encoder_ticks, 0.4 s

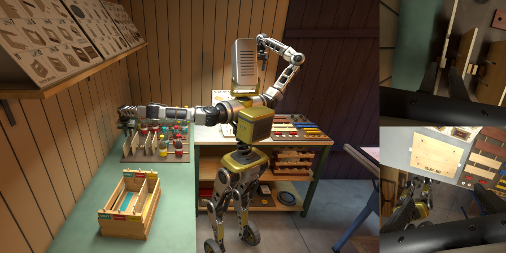R joints 6 139 21 89 -38 111 -164, 301 -355 510, 0 0 -100, 0 -100 0, 110. L joints 98 60 -121 45 -60 66 -53, 522 564 125, 24 -8 -97, -50 -87 -5, 24. Torso joints 469. Base. Camera -785 816 826, 78 -44 -45, -49 -87 0
2119,3624,2286,3056,1614,3308,176,110,3167,2734,673,2557,1366,2794,1449,24,469,0,0,2048

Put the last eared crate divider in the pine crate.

2118,3624,2286,3056,1614,3308,177,110,3104,2721,687,2534,1390,2753,1428,24,469,0,0,2048
